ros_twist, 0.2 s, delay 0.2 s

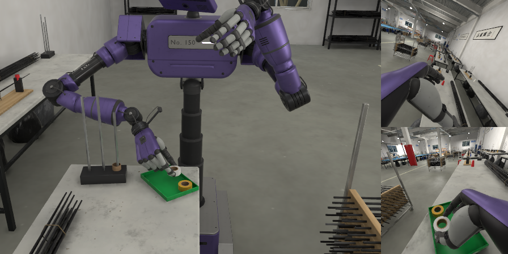R 551 -86 64, -1 63 -78, 100 1 0, 36, tips 26 39 217, 26 124 219, 11 79 109, -18 75 98, -39 73 89. L 733 66 735, 30 -81 -51, -95 -28 -11, 168, tips 26 18 216, 37 -182 218, 7 -183 219, -22 -184 213, -49 -181 180. Camera 2173 21 978, -92 -1 -39, -2 100 1

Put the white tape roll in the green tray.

right_twist: {linear: {x: -0.002, y: -0.002, z: -0.021}, angular: {x: 0.00, y: 0.00, z: 0.00}}
right_gripper: {position: 0.021}
right_thumb: {thumb_x: 0.000, thumb_y: 0.000, thumb_z: 0.000}
right_index: {index_x: 0.000, index_y: 0.000, index_z: 0.000}
right_middle: {middle_x: 0.000, middle_y: 0.000, middle_z: 0.000}
right_ring: {ring_x: 0.000, ring_y: 0.000, ring_z: 0.000}
right_little: {little_x: 0.000, little_y: 0.000, little_z: 0.000}
left_twist: {linear: {x: 0.000, y: 0.000, z: 0.000}, angular: {x: 0.00, y: 0.00, z: 0.00}}
left_gripper: {position: 0.168}
left_thumb: {thumb_x: 0.000, thumb_y: 0.000, thumb_z: 0.000}
left_index: {index_x: 0.000, index_y: 0.000, index_z: 0.000}
left_middle: {middle_x: 0.000, middle_y: 0.000, middle_z: 0.000}
left_ring: {ring_x: 0.000, ring_y: 0.000, ring_z: 0.000}
left_little: {little_x: 0.000, little_y: 0.000, little_z: 0.000}
